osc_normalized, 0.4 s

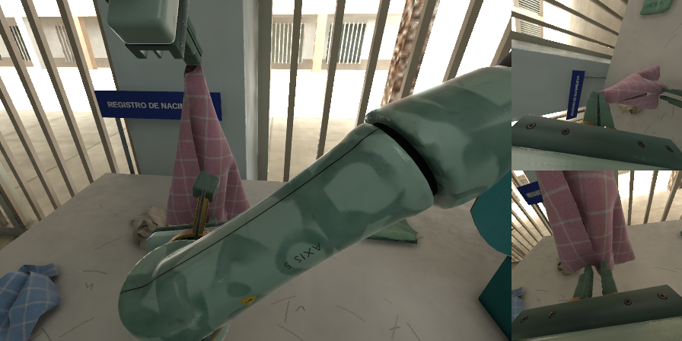R 532 120 177, 89 20 -41, 21 -98 0, 15. L 564 120 436, 82 -1 -58, -58 0 -82, 2. Base. Head 5 28. Camera 228 8 447, 88 8 -47, 9 -100 0

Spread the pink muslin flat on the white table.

[0.005, 0.010, -0.006, -0.001, 0.004, -0.001, 0.88, 0.000, 0.000, 0.000, 0.000, 0.000, 0.000, 1.00, 0.000, 0.000, 0.000, 0.000, 0.000]
